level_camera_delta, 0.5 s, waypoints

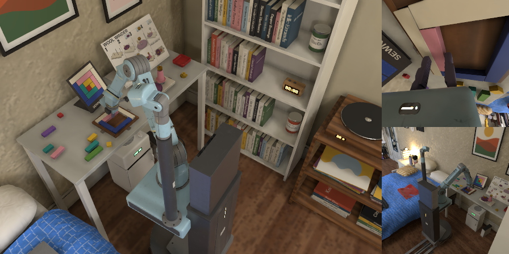R -447 1360 1349, -21 96 16, 78 26 -57, 29. Base. Camera 1393, -1 73 68, 100 1 0

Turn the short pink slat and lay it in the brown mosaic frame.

R456467452496496496500
